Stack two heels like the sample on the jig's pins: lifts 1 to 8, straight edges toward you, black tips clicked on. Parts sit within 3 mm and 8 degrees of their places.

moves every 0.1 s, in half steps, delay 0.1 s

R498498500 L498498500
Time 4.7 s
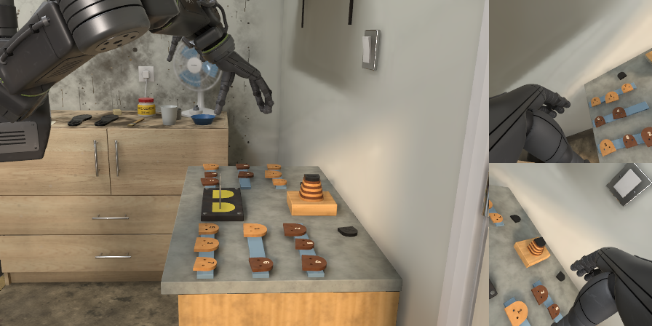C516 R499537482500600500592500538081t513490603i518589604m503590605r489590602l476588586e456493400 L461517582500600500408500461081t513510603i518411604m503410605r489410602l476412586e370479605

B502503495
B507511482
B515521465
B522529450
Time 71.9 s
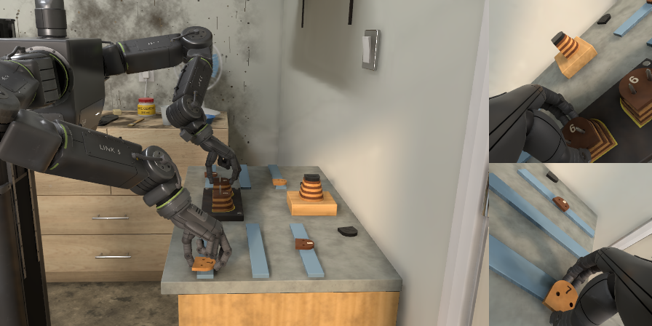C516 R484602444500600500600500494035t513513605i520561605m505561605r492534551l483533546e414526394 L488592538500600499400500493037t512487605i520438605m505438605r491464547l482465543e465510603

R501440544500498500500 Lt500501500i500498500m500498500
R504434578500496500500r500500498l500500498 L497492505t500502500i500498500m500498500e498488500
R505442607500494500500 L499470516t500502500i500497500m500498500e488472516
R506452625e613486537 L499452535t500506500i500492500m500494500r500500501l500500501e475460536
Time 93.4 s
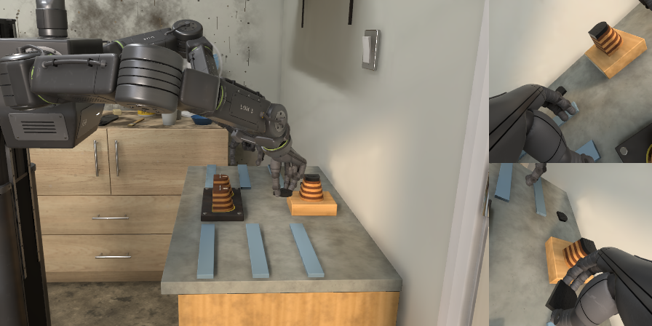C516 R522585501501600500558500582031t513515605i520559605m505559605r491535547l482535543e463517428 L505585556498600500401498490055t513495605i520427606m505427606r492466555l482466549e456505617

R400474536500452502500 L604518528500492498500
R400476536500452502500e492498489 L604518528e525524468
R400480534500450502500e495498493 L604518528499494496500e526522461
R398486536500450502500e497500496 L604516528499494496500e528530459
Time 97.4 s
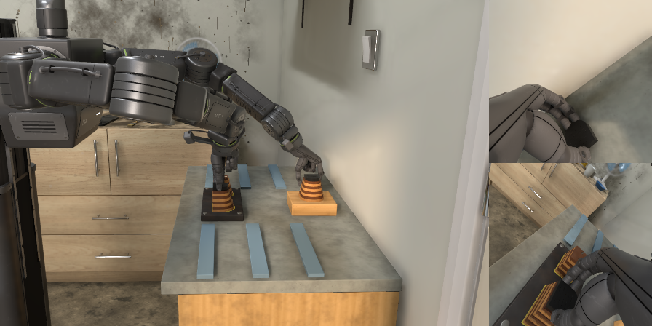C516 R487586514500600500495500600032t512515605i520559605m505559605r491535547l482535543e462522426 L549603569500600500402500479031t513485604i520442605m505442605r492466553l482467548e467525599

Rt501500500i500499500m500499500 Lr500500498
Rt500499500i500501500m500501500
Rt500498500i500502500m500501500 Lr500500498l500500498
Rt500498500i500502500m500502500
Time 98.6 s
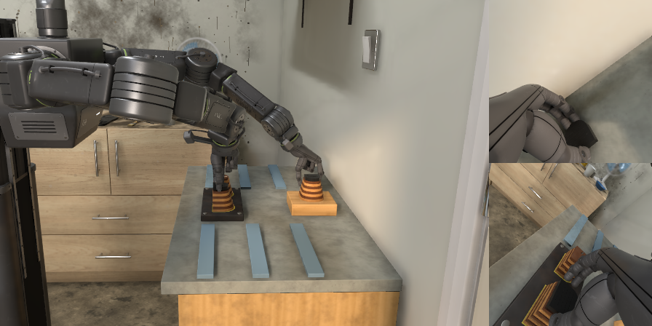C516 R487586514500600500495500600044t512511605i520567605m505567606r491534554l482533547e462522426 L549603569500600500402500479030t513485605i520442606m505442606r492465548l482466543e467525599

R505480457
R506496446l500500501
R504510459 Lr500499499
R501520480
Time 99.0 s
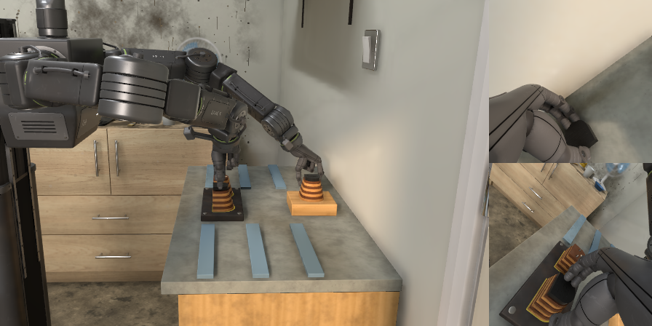C516 R487583508500600500495500600044t512511605i520567605m505568606r491534556l482533549e459521422 L549603569500600500402500479030t513485605i520442606m505442606r491465547l482465543e467525599

R499524494
R498524498e505508503
Re505504505
R500510498
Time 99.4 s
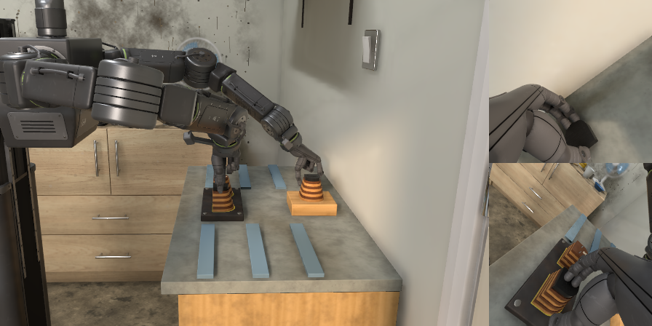C516 R488585507500600501495499600043t512511605i520567605m505567605r491534556l482533550e458523420 L548603569500600500402500479030t513485605i520442606m505442606r491464547l482465543e467525599

R499488496m500500501
R496478513
R492480542
R490494554
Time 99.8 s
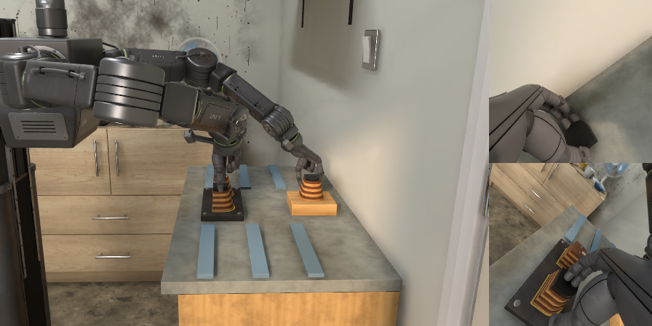C516 R488584508500600500495500600044t512511605i520567605m505567606r491534556l482533550e458522420 L549603569500600500402500479030t513485605i520443606m505443606r491464547l482465543e467525599

R491514544
R494526523
R495524509e508510511
R496518503e506504509
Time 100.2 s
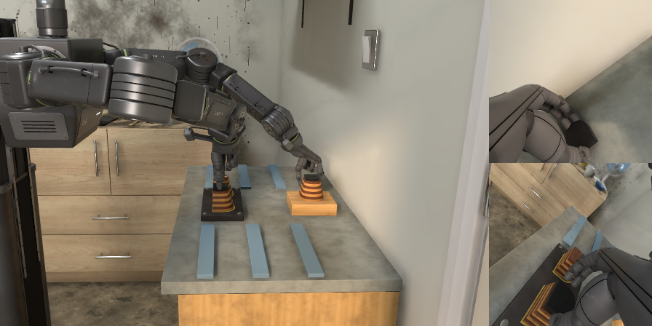C516 R487585514500600499495501600044t512511605i520567605m505567606r491534556l482533550e461522425 L549603569500600500402500479030t513485605i520442606m505442606r491464547l482465543e467525599

R498508500
hold
hold
hold
Rt501505500i500495500m500494500
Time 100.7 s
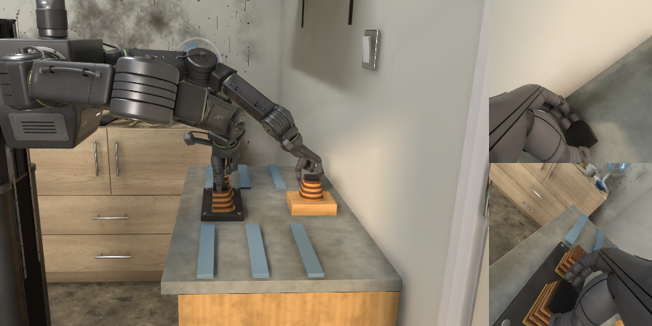C516 R487587514500600500495500600044t512511605i520567605m505567606r491534556l482533550e462522426 L549603569500600500402500479030t513485605i520442606m505442606r491464547l482465543e467525599

hold
Rt500505500i500495500m500494500
Rt500501500i500495500m500494500
Rt500499500i500495500m500499500
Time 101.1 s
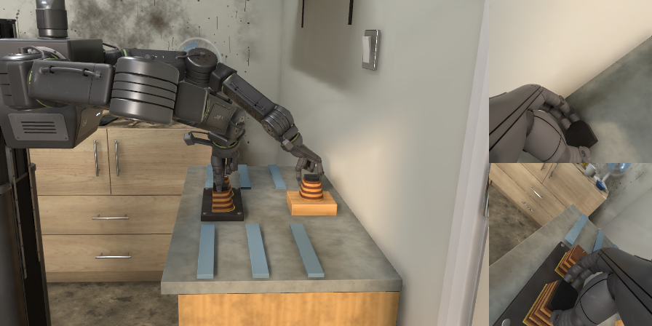C516 R487587514500600500495500600034t513514605i520561606m505561606r491534556l482533550e462522426 L549603569500600500402500479030t513485605i520442606m505442606r491464547l482465543e467525599

Rt500502500i500499500m500498499
Rt501508499i500498499m500496498r500500499
Rt501512498i500496499m500494498r500500497l500500498
Rt501514498i499494499m500493498l501500498
Rt501512498
R498498500t501513498i499494499m500492498r500500498l501501498
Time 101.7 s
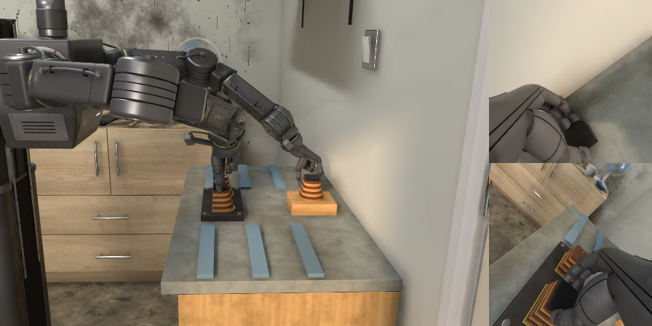C516 R487587514500600500495500600032t513515605i520560605m505561605r491534554l482533549e462522426 L549603569500600500402500479030t513485605i520442606m505442606r491464547l482465543e467525599

R498494500r500500498
Rr500500498l500500498
hold
Rr500500498l500500498
hold
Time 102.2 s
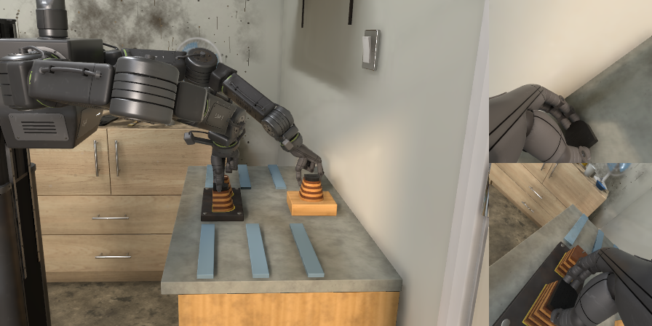C516 R487587514500600500495500600032t513516605i520560605m506560606r492534550l482533545e462522426 L549603569500600500402500479030t513485605i520442606m505443606r491464547l482465543e467525599

hold
Rt500506499i500497499m499496499 L496480499
Rt499500500i500499500m500499500r500500501l500500501 L491460497
Rt500499500i500501500m500501500 L467440485500502498500e493450519
R498492498t500499500i500502500m500502500 L436430470500504500500
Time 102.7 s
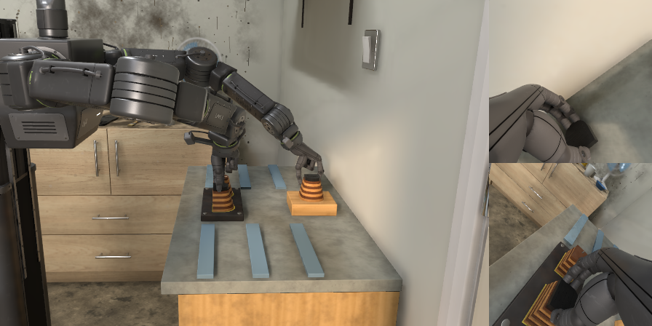C516 R487587514500600500495500600033t513515605i520561605m506561606r492534550l482533544e462522426 L549601569500600500402500479030t513485605i520442606m505442606r491464547l482465543e467524600

R497476492t500498500i500503500m500502500 L408436456500506500500
R497458482t500497500i500503500m500503500 L390446447500508502500
R498456464t500493500i500508500m500508499r500500502l500500501 L381456442500508502500
R502464447t500489500i500512500m500513499l501499502 L377460441500510502500e481458523
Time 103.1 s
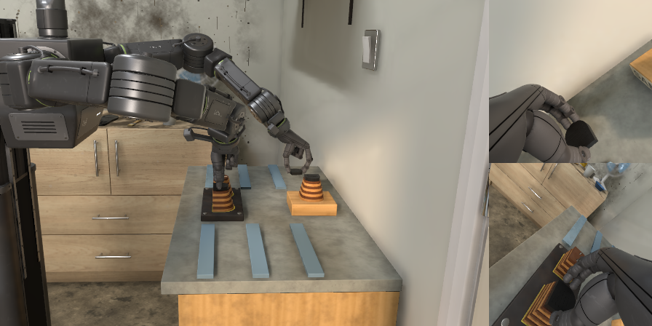C516 R487584513500600500495500600038t513513605i520564605m506564606r492534550l482533545e461520425 L537591563501600500402501482030t513485605i520442606m505442606r491464547l482465543e464514606

R503476433t500492500l501499502 L377462439500510502500e484458515
R507482428m500505500r500500502l500499502 L377462439500508502500e487460508
R510484425 L377464439500508502500e492464499
R515484427500500500500r500500502l500500501 L375466439500508502500e495468495
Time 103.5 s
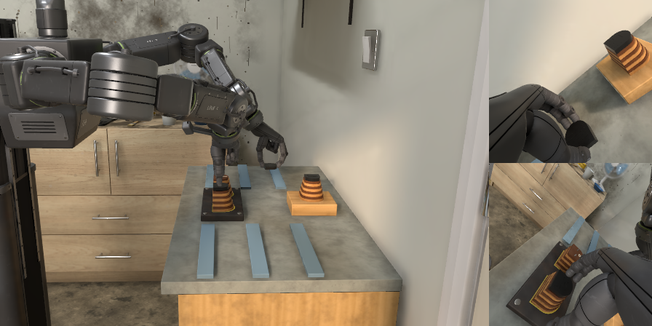C516 R487579504500600500495500600060t512503605i520575606m506576605r492534553l482532548e455520418 L518584553501600500401501486030t513485605i520442606m505442606r491464547l482465543e461507610

R519482428l500500501 L375472439500508502500e501474484
R521482430 L377482441500508502500e506478477
R525482429r500500501l500500501 L391498449500510502500e511490470
R525482431 L410514458e516492459
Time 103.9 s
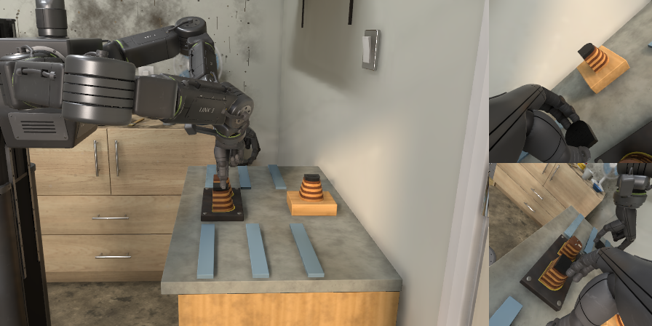C516 R490576492500600500495500600060t512503605i520576606m506576605r492533555l482532549e449520411 L499580543501600500400501491030t513485605i520442606m505442606r491464547l482465543e461502608

R524482435 L441522471500506502500e514492463
R519484444l500501501 L467524485e511492468
R512490462500500498500 L485518496
hold
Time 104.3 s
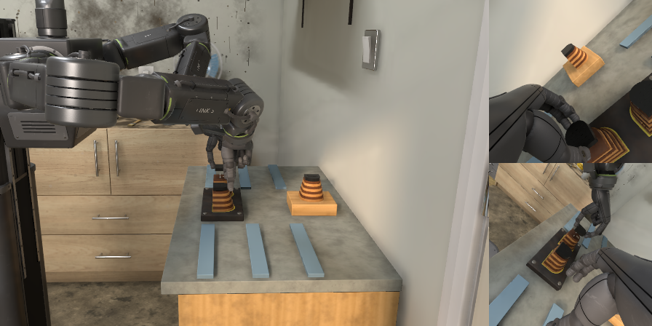C516 R494574481500600500495500600060t512503605i520576606m506576605r492533555l482532550e445520408 L487582538501600500400501494030t513485605i520442606m505442606r491464547l482465543e463501602

R501496494
hold
hold
hold
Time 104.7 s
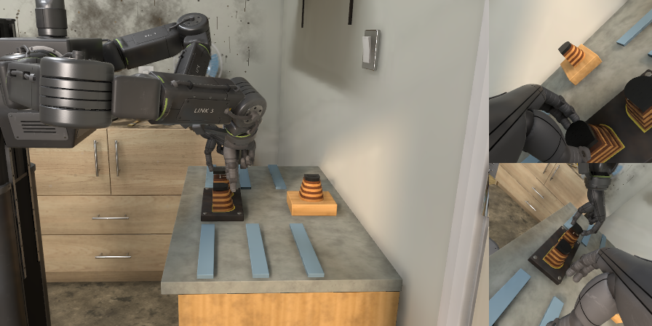C516 R496573478500600501495499600060t512503605i520576606m506576605r492533555l482533550e443520407 L487584537500600500400500494031t513485605i520442606m505442606r491464547l482465543e463501601

L498500502500502500500
L501502504500504500500
L499508504
L498512502
L498514502
